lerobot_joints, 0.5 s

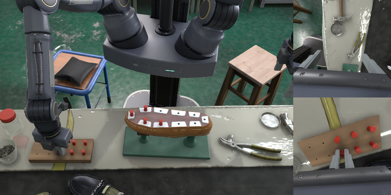R joints 10 60 5 76 -34 46 16, 567 -247 36, 0 0 -100, 0 100 0, 11. L joints 22 -2 -15 116 -20 56 -107, 276 432 255, 0 0 -100, 98 19 0, 110. Torso joints 477. Base. Camera 1009 159 886, -66 -15 -74, -23 97 0
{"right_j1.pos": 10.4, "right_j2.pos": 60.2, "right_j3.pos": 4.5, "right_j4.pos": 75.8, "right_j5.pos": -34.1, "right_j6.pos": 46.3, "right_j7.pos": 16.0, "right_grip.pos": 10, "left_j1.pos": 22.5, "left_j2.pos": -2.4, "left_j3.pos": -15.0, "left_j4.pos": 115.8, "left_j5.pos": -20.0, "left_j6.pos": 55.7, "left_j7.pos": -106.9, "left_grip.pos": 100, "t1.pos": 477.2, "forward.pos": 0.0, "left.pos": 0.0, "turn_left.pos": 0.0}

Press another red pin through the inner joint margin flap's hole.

{"right_j1.pos": 9.1, "right_j2.pos": 55.3, "right_j3.pos": 5.4, "right_j4.pos": 77.5, "right_j5.pos": -32.8, "right_j6.pos": 50.0, "right_j7.pos": 15.7, "right_grip.pos": 0, "left_j1.pos": 22.5, "left_j2.pos": -2.4, "left_j3.pos": -15.0, "left_j4.pos": 115.8, "left_j5.pos": -20.0, "left_j6.pos": 55.6, "left_j7.pos": -106.9, "left_grip.pos": 100, "t1.pos": 477.2, "forward.pos": -0.1, "left.pos": -0.1, "turn_left.pos": 0.0}
